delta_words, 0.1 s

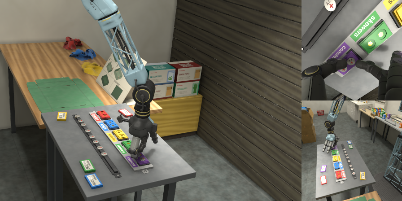R 29 814 1344, 1 100 4, 35 -4 94, 20, tips 0 -24 158, 30 115 165, 0 20 161, -30 116 165. Camera 846, 4 39 92, 100 -10 0

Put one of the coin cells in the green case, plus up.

R left 20 up 10 ccw 3 open 6t500497500i500505496m500503500r500504497
